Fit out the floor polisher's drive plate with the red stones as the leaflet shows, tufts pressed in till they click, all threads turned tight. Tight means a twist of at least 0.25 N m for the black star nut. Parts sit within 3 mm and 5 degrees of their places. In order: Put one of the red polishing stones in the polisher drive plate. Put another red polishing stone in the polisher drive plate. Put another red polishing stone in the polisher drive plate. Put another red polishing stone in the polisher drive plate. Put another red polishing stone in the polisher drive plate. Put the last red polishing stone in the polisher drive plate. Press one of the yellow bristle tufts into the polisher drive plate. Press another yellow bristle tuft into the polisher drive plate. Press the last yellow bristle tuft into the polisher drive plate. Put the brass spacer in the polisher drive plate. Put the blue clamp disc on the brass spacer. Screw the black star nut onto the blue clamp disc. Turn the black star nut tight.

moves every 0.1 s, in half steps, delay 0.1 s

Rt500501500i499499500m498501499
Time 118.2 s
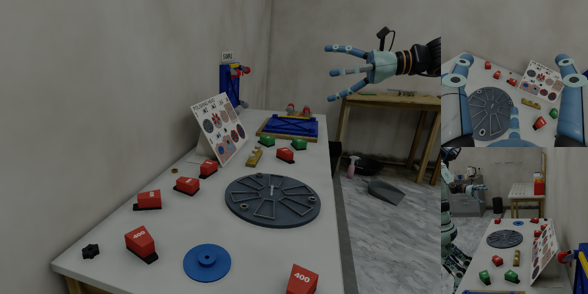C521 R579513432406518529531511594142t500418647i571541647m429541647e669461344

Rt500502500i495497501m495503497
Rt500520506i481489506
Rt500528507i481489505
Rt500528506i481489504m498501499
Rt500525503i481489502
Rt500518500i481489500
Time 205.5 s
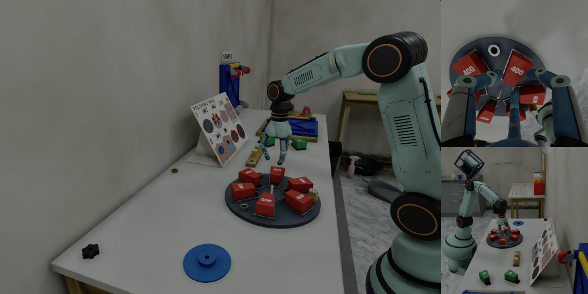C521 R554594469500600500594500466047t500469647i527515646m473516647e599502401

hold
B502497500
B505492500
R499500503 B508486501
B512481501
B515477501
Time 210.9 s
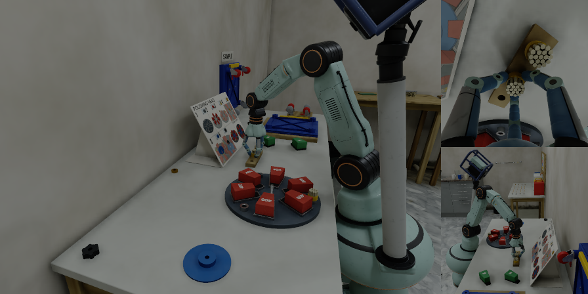C521 R541613526500600500594500467026t500479646i519511647m482510646e582506464

R499476498m528484481
R498454490500494500500
R495436476500486500500
R490436455500474500500
R486446433498462501500
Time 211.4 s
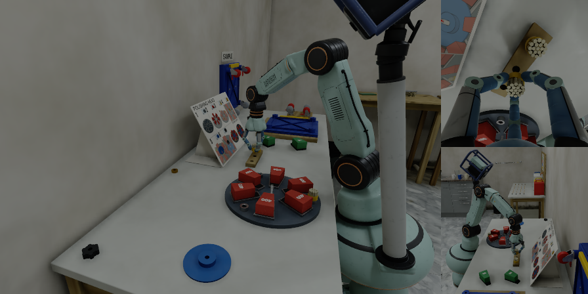C521 R541603524500600501596500472025t500481645i519511646m482510646e585503459

R481466413497452499500
R479484403499446498500
R479494397498442501500
R478498395498440501500
R477500398498440501500
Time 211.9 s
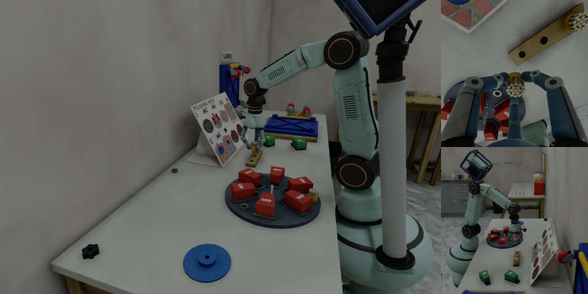C521 R536595501500600501599500516024t500481645i519511646m482510646e594498446

R477500398497442499500
R477500398497442499500
R476500396498440501500
R478502395496440501500
R478502395496440500500
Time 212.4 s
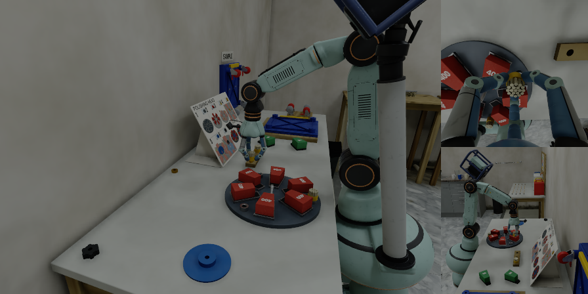C521 R530595473500600502575499566024t500481645i519511646m482510646e603496442

R476500396497442499500
R476500396498442501500
R476502396496440501500
R477502398496440500500
R478506399497444499500t500521489i472483481m529485481
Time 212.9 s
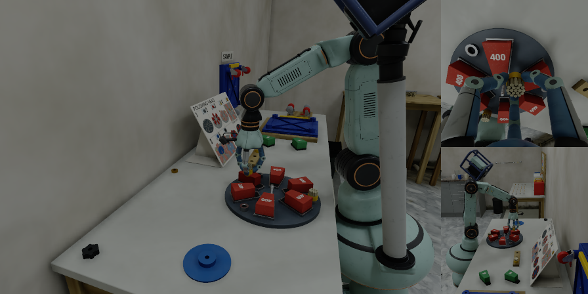C521 R524595444500600501528499596024t500481645i519511646m482510646e603496445

R479514410497450499500
R484530427498460501500
R488544449498470501500
R494542472497484499500
R498530488498494501500
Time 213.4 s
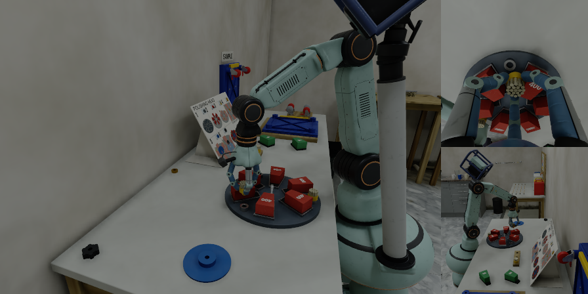C521 R520601423500600501486499599024t500481645i519510646m483510646e594498444

R499514496
R500504500498500501500
hold
hold
hold
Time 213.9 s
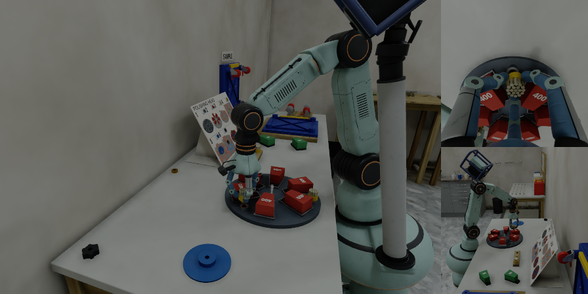C521 R519605421500600500483500599024t500481645i519510646m483510646e591499444

R502502499
R503506497
R502510495
R502510495
R503510497
R501510497
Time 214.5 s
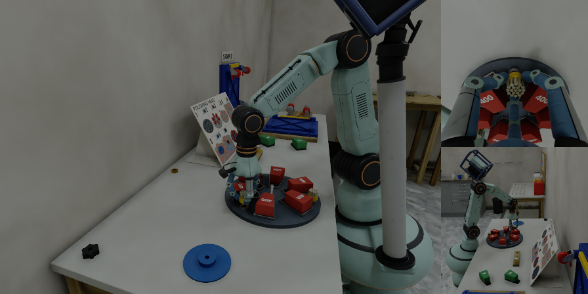C521 R520607420500600500483500599024t500481645i519510646m483510646e591499443

R499510498i471483480m528484481
R500512500
R500512500
R500512500
R500510500
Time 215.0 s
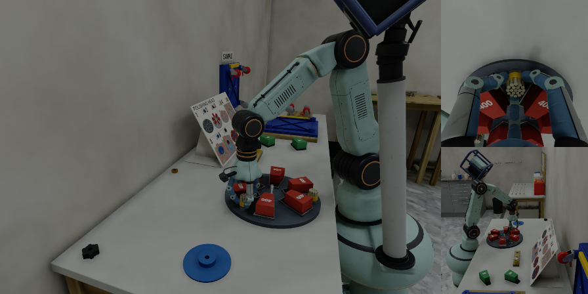C521 R520610420500600500483500599024t500481645i519510646m483510646e589499443

R500510500
R500514500
R500518500
R500522500
R502526499t500522488i472484482
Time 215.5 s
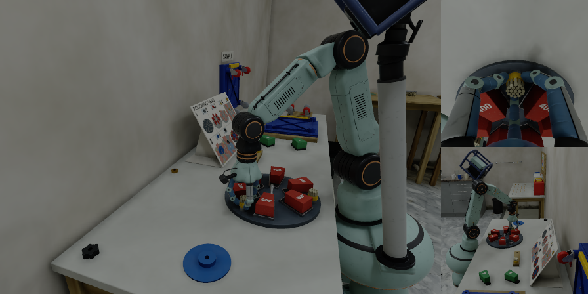C521 R520611420499600500483500599024t500481645i518510645m482510646e588500443

R500500500
hold
hold
hold
hold
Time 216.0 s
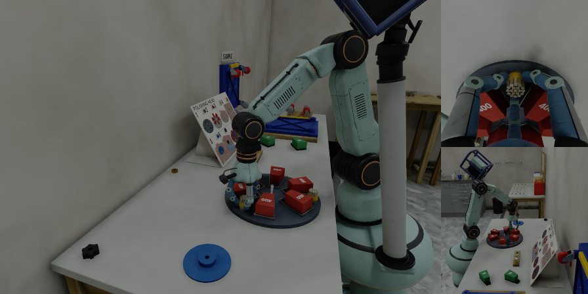C521 R520611420500600500483500599024t500481645i519511645m483510646e588500443

hold
R500500500
R500498500
hold
R500498500
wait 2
Rt500511495i485491493m516491492
Rt500501500i499500500m501500500
Rt500498500i502501500m498501500
Rt500496500i503502500m497502500
Rt500491500i507504500m492504500
Rt500490500i508505500m492505500
Ri505503500m494503500
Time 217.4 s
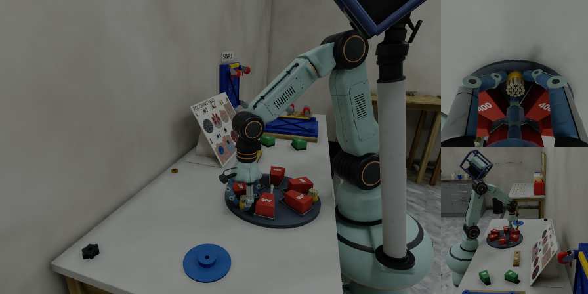C521 R520610420500600500483500599034t500476646i523513646m479512646e589499443

Rt500497500
hold
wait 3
R500490500
R501476502
R505458507
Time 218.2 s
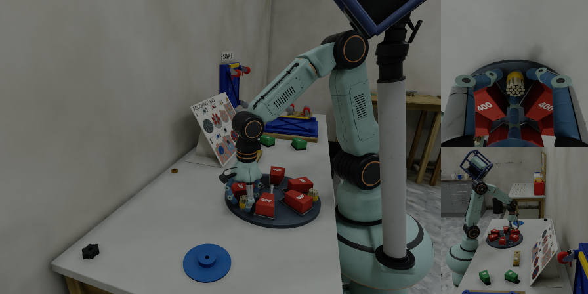C521 R520610420500600500483500599047t500469646i528516646m473515646e589499443

R509446514
R520454531
R531468550
R539484571
R543494587
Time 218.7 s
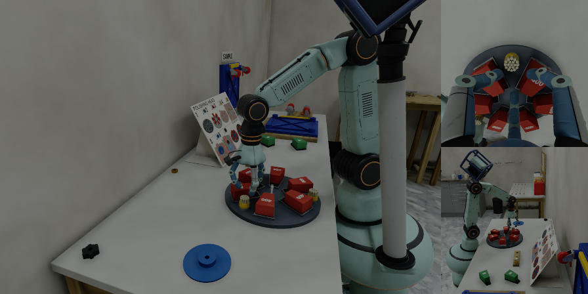C521 R524599427499600500483500599047t500469646i528516646m473515646e600497446

R541500594
R536500598t500500501
R530500600
R527500603
R523502602
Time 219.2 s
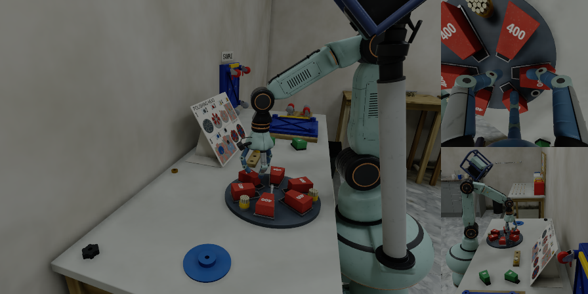C521 R535598452499600499483501599047t500468647i528516646m473515646e611496442

R519502604
R517500604
R514500608
R512500608
R509502605501498497500
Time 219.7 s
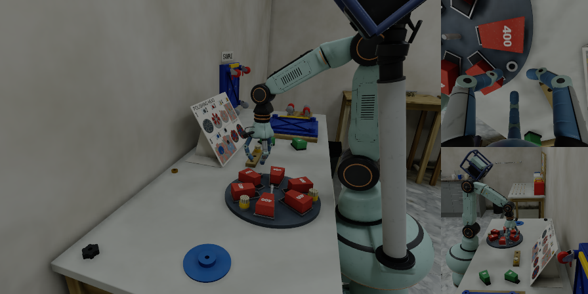C521 R540598481499600499483501599047t500469647i528516646m473515646e605496439

R510502607
R508502608
R511502609
R510502607
R512502608
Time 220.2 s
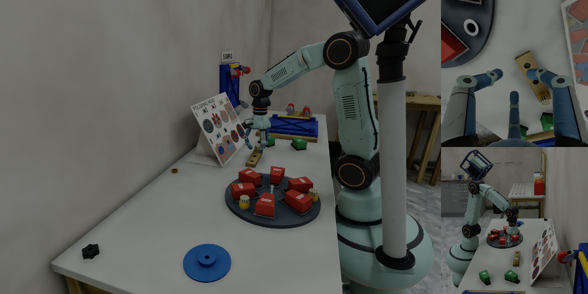C521 R543598509500600499482501598047t500469647i528516646m473515646e592499449

R514504606
R514508595
R512516579
R510522556
R506524534
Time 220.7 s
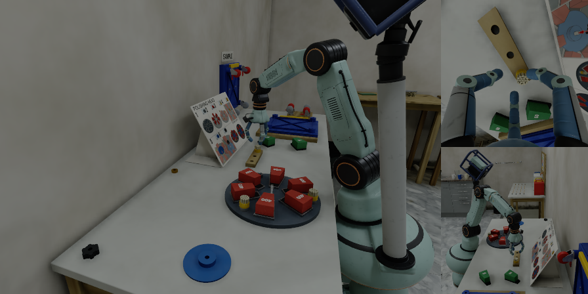C521 R546599535500600499482501598047t500469647i528516646m473515646e584505465

R501514515
hold
R500502500
hold
hold
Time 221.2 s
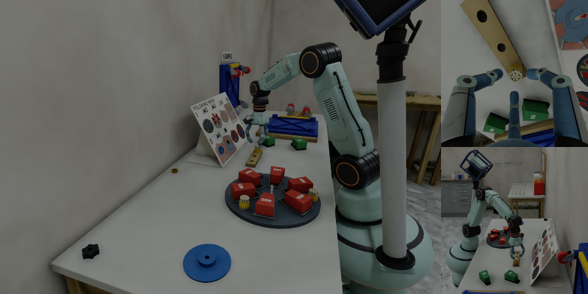C521 R547602540500600500482500598047t500469647i528516646m473515646e583507469

hold
R501504504
R502510506501500502500
R501522504
R500532500
R500536500
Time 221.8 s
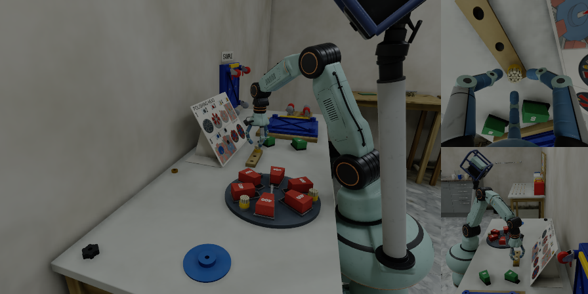C521 R547605541500600500482500598047t500469647i528516646m473515646e583507470

R500532500
R500524500
R500516500
hold
R500502500
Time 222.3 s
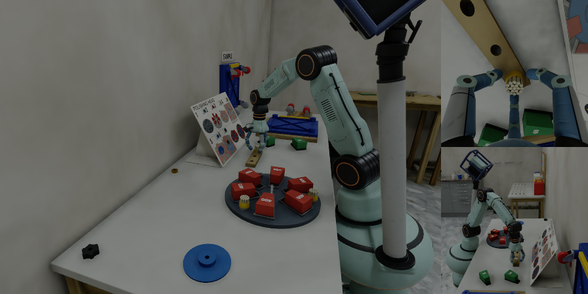C521 R547613541500600500482500598047t500469647i528516646m473515646e581509472

hold
hold
Rt500512500i491495501m510495501
R500502500m510495501
Rt500512500i490494500m511494500
Rm506497499
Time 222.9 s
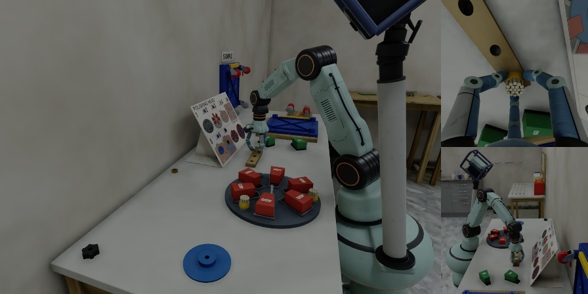C521 R547613541500600500482500598030t500478647i521512647m480512647e581509472

Rt500505498i494496497m506496497
R500502500t500514493i483490491m517490491
R500492500t500521489i474485484m525485484
R499478498t500519489i476486485m524486485
R498456490t500520489i474485484m526485484
R499438479t500521489i473484483m527484483
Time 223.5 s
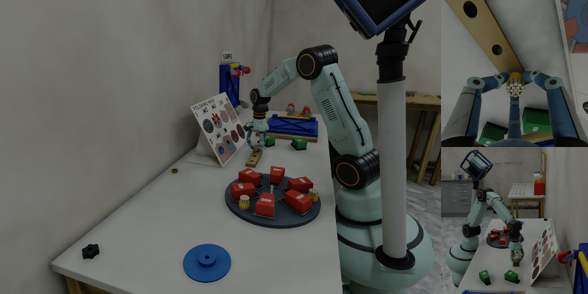C521 R547610540500600500482500598025t500481646i519511646m482511647e582508471

R495436459t500522488i472483481m529483480
R492442437t500523487i471483480
R490460416m529482479
R490480404
R488492400497502499500
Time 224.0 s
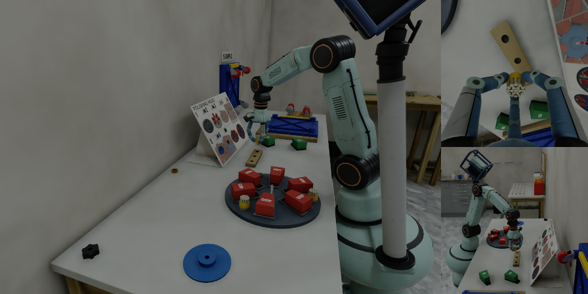C521 R545595524500600501482499598025t500482646i519511646m482511646e588502457

R488498400
R488500398
R490502397
R490508397
R488518400
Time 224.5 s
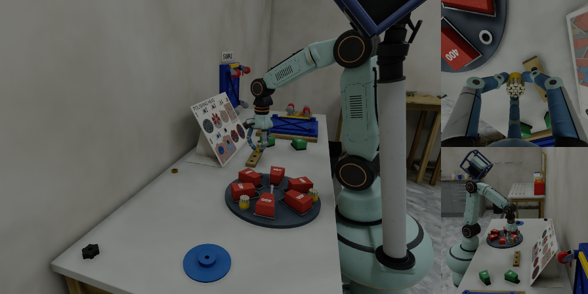C521 R542595496500600501483499599025t500482646i519511646m482511646e598497442

R491534412
R492548426
R494544449
R495530470
R497514486
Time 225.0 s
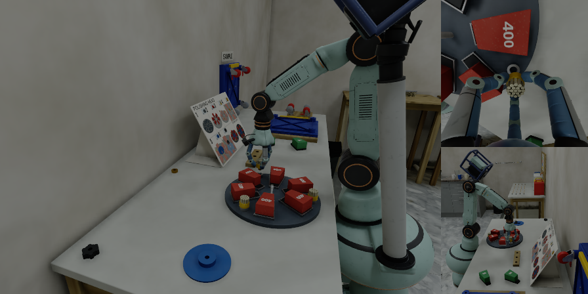C521 R540605477500600500483500599025t500482646i519511646m482511646e604496440

hold
hold
R500500500
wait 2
R500502500
R500508500502500499500
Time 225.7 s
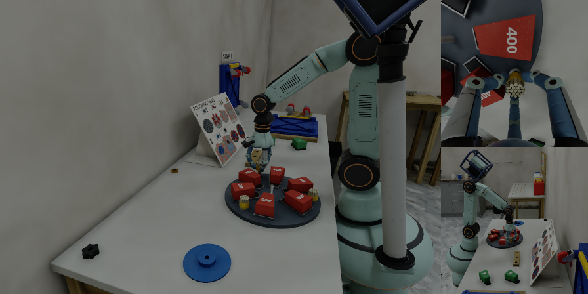C521 R540606475500600499483501599025t500482646i519511646m482511646e604496440

R498510501
R498510501
R500510500
R500512500
R500512500
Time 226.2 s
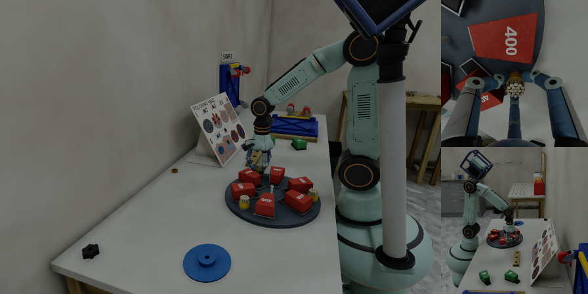C521 R540609476500600500483500599025t500482646i519511646m482511646e602496441

R500512500
R500510500
R500510500
R500514500i472482481m530483480
R500518500
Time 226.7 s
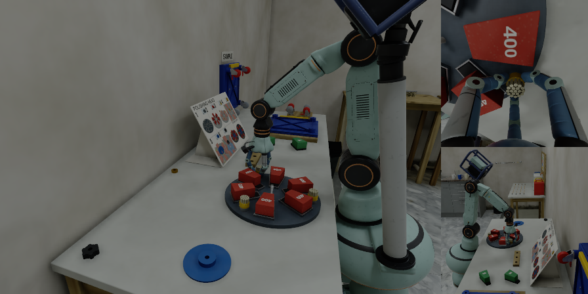C521 R540611476500600500483500599024t500481646i518511646m482510646e601497442

R500522500
R500526500
R500500500
hold
Ri471483481
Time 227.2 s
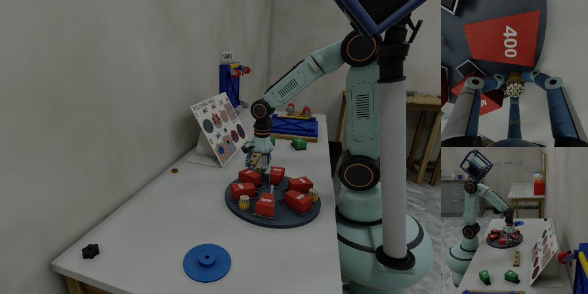C521 R540611476500600500483500599025t500481646i518511646m482510646e601497442

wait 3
R500500500
R500498500
R500496500
hold
R500498500
hold
hold
Rt500512495i484491492m516491492
Rt500501500i499500500m501500500
Rt500498500i502501500m498501500
Rt500496500i503502500m497502500
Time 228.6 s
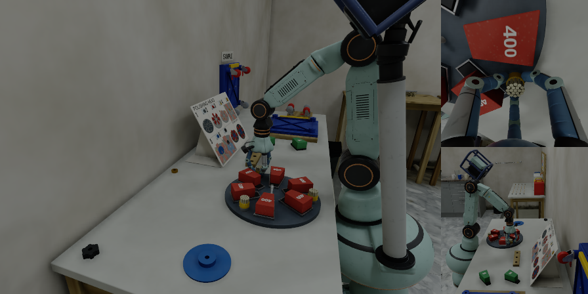C521 R540611476500600500483500599027t500480647i520512647m481511647e601497442

Rt500490499i508504499m492505499
Rt500490500i508504500m492505500
Ri505503500m494503500
Rm498501500
hold
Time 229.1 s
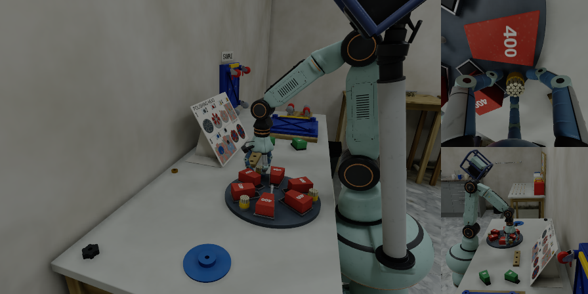C521 R540610476500600500483500599047t500468646i527516646m473516646e601497442

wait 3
R500490500t500502499i497498499m503498499
R498474501t500508498i490494497m511494497
R491450503500498500500t500503499i496497499m505497499
R479432506500496500500t500509498i489494496m511493496
R457432510500490500500t500497502i505503502m495503502
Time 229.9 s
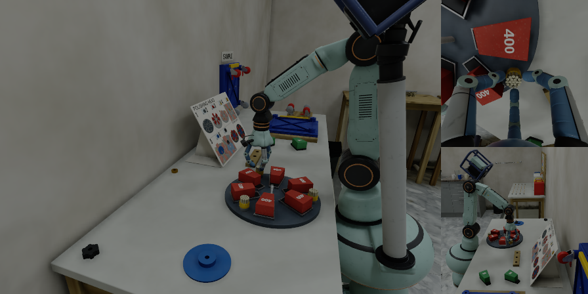C521 R539602476500600500482500598034t500473645i521512644m479512645e604496440

R433444514500482500500t500496502
R409464519500476500500
R396484524500474500500
R390496526500472500500
R389500524500472500500
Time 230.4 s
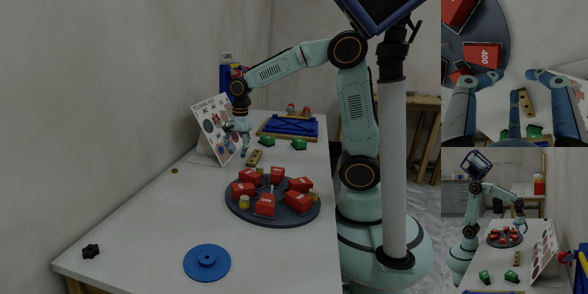C521 R517592481500600500463500593043t500470647i526515646m475514647e593498446

R391502523501472502500
R391502523501472502500
R392502525501472502500
R394502524499472503500
R399502522499474503500
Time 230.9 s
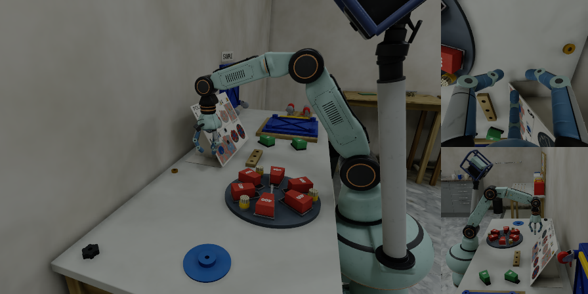C521 R487591487501600500440500580043t500470647i526515646m475515647e568510455

R405504520501476502500
R415508519501480502500
R423514516501482502500
R433534514501482502500
R439556514501484502500
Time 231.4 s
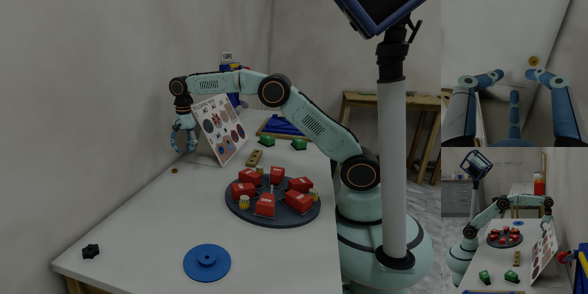C521 R464594492500600500425500566043t500470647i526515646m475515647e547530462

R449572512500488500500
R459576509500490500500
R472558506501492502500
R484536504
R492516503
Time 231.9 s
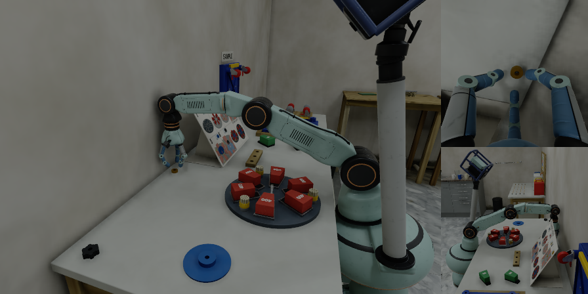C521 R453611494500600500419500558043t500470647i526515646m475515647e535550466

hold
hold
hold
hold
R498506501
R498512501498498501500
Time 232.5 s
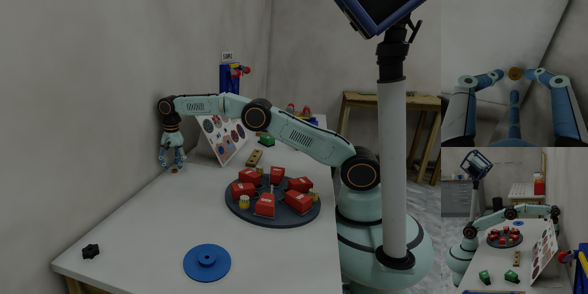C521 R452612494500600501419499558043t500470647i526514646m475515647e534552466

R500522500i500502501
R500528500499500498500
R500524500
R500516500
R500508500
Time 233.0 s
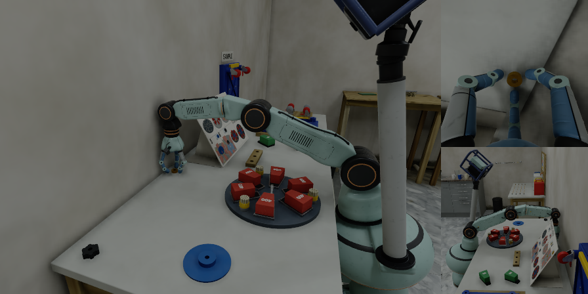C521 R452617494500600500418500557043t500470647i526515647m475515647e534552466

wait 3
Ri501502500
hold
hold
R500504500t500512500i490495500m510494500
Ri490494500
R500504500t500506500i495497500m505497500
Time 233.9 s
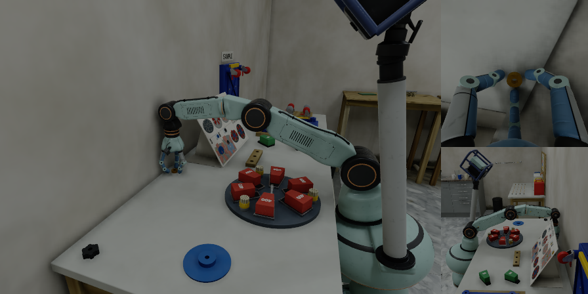C521 R452617494499600500418500557034t500476647i523513647m478513647e534552466

Rt500506498i492495497m508495497
Rt500510495i486492493m513492493
R500500500t500514494i483490491m517490491
R502490499m516492492
R505474496i485491492
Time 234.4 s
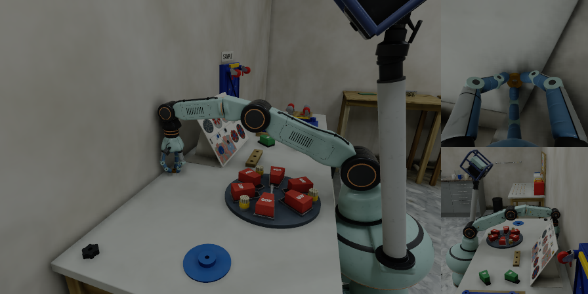C521 R452617494500600500418500557022t500482646i517510646m484509646e534553466

R514448491
R524428485500498500500
R539426479500496500500
R552436472500496500500
R558458468500496500500
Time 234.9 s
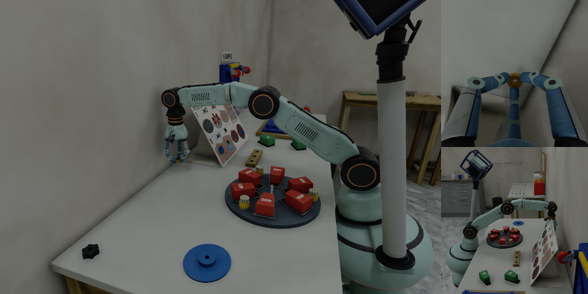C521 R458602491500600500417500556022t500482646i517510646m484509646e539540464

R565480463499494498500
R572492458499494498500
R579496454499494498500
R586498451499494498500
R590498450499492498500
